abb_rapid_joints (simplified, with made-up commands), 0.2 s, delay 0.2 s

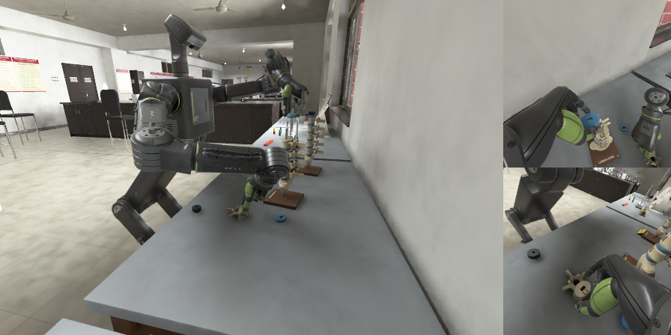R joints 56 56 -66 82 113 -95 -74, 372 -294 41, -35 -8 -93, -24 97 1, 34, tips 15 13 124, 15 81 126, 7 43 74, -10 41 66, -21 39 59. L joints 99 16 -79 95 71 -67 82, 494 -116 316, -9 -46 -88, -98 19 0, 16, tips 16 -24 125, 15 -67 125, 7 -44 67, -10 -41 59, -21 -41 53. Torso joints 383. Base. Camera 565 -941 391, -24 92 -31, 97 25 -1
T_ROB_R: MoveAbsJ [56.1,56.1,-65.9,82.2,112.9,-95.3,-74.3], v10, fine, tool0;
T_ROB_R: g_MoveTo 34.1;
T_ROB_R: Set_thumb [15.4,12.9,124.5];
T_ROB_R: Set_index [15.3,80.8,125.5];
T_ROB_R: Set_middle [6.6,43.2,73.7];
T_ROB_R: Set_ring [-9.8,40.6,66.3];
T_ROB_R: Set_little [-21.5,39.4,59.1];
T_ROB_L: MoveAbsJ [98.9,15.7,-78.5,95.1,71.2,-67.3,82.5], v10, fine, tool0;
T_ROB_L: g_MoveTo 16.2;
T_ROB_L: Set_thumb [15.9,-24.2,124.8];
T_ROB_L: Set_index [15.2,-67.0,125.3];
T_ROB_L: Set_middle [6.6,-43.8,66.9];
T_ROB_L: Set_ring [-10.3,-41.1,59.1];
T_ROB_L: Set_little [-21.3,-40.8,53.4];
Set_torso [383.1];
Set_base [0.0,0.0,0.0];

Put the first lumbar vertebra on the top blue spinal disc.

T_ROB_R: MoveAbsJ [54.5,55.5,-66.2,80.9,111.9,-93.9,-75.9], v40, fine, tool0;
T_ROB_R: Set_thumb [15.5,13.1,124.5];
T_ROB_R: Set_index [15.4,81.3,125.5];
T_ROB_R: Set_middle [6.6,43.2,73.8];
T_ROB_R: Set_ring [-9.8,41.0,65.8];
T_ROB_R: Set_little [-21.2,39.4,58.5];
T_ROB_L: MoveAbsJ [98.0,13.0,-79.8,96.6,67.5,-67.8,87.6], v60, fine, tool0;
T_ROB_L: g_MoveTo 1.1;
T_ROB_L: Set_thumb [16.4,-29.4,124.0];
T_ROB_L: Set_index [15.8,-62.3,124.1];
T_ROB_L: Set_middle [6.6,-43.9,67.1];
T_ROB_L: Set_ring [-9.7,-41.4,58.7];
T_ROB_L: Set_little [-20.7,-40.8,53.5];
Set_base [0.0,-0.1,0.0];
